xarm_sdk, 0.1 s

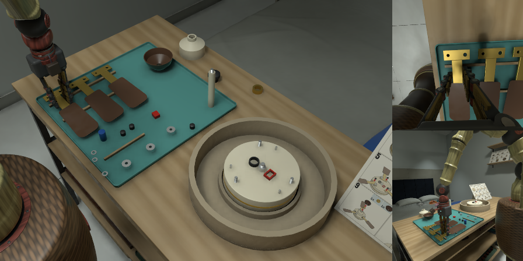R 334 425 34, 0 0 -100, 100 8 0, 27. Base. Camera 135 -542 868, 40 54 -74, 79 -61 -1
arm.set_servo_cartesian([334.3, 425.3, 33.6, 179.9, -0.1, 94.4])
arm.set_gripper_position(176)
base.move(0.0, 0.0, 0.0)

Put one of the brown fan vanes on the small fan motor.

arm.set_servo_cartesian([334.9, 422.3, 50.9, 180.0, 0.0, 95.6])
arm.set_gripper_position(0)
base.move(0.0, -0.2, 0.0)
